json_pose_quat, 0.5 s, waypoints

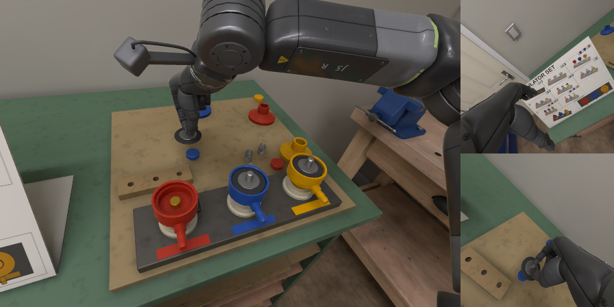R 541 -100 92, 0 0 -100, 99 16 0, 0, tips 15 36 124, 16 57 125, 7 44 66, -9 40 58, -21 40 52. L 329 401 333, 0 0 -100, -100 0 0, 96, tips 15 12 123, 21 -106 124, 4 -106 125, -13 -107 122, -28 -104 102. Base. Head -22 30. Camera 204 -33 345, 66 -32 -68, -36 -93 9
{"right": {"position": [0.541, -0.100, 0.092], "rotation": [0.001, 0.649, 0.761, 0.002], "gripper": 0.000, "thumb": [0.015, 0.036, 0.124], "index": [0.016, 0.057, 0.125], "middle": [0.007, 0.044, 0.066], "ring": [-0.009, 0.040, 0.058], "little": [-0.021, 0.040, 0.052]}, "left": {"position": [0.329, 0.401, 0.333], "rotation": [0.001, 0.707, -0.707, 0.000], "gripper": 0.096, "thumb": [0.015, 0.012, 0.123], "index": [0.021, -0.106, 0.124], "middle": [0.004, -0.106, 0.125], "ring": [-0.013, -0.107, 0.122], "little": [-0.028, -0.104, 0.102]}, "base": [0.000, 0.000, 0.000], "head": [-0.380, 0.516]}

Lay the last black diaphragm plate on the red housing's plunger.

{"right": {"position": [0.431, -0.062, 0.133], "rotation": [-0.001, 0.649, 0.761, -0.001], "thumb": [0.016, 0.043, 0.122], "index": [0.017, 0.050, 0.122], "middle": [0.007, 0.045, 0.062], "ring": [-0.010, 0.043, 0.056], "little": [-0.021, 0.042, 0.050]}, "head": [-0.377, 0.516]}
